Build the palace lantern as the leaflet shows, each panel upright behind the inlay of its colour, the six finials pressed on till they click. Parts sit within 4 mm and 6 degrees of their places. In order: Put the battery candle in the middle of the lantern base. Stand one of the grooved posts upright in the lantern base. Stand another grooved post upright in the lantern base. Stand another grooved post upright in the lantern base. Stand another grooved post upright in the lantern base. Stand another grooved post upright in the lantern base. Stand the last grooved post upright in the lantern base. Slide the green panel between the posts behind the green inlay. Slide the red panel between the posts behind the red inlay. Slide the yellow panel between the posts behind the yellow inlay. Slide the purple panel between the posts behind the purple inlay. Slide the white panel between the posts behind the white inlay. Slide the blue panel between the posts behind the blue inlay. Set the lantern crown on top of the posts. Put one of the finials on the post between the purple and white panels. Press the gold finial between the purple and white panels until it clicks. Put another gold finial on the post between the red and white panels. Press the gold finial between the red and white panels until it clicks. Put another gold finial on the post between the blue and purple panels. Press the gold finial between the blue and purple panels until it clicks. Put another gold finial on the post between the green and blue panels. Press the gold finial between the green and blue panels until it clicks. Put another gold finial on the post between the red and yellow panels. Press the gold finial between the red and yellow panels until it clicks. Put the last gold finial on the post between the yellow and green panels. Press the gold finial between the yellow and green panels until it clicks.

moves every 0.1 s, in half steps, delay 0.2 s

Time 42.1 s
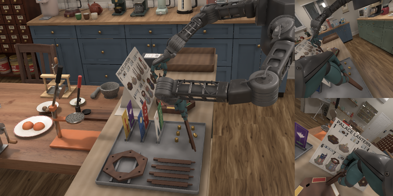C529 R507704674501600500404501530028t515525624i523568626m506568625r490540565e589636735 L528694547525597494476500403001t515465625i516443626m507456567r490459559e591641499

R498478499
R500490500
hold
R500500500
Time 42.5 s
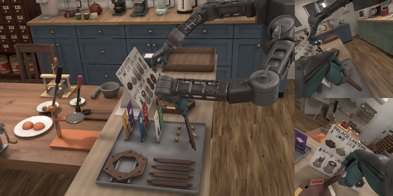C529 R507695674501600500404500530028t515525624i523568626m506568625r490540566e589633736 L529693547526596494476500403001t515466625i516443626m507456567r490459559e591641499

Re498492499
hold
hold
hold
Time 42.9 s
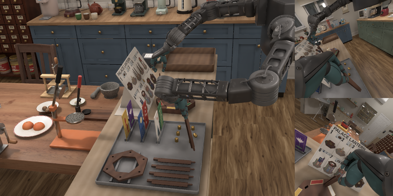C529 R507694674501600500404501530028t515525624i523568626m506568625r490540566e589632737 L529693547526596494476500403001t515466625i516443626m507456567r490459559e590641499

hold
R519472498478486514500 L495498524484474486500
R537446495453472529500 L491496547471448471500t501490497i501509497
R553442500444468531500 L494496559467440467500m500500499
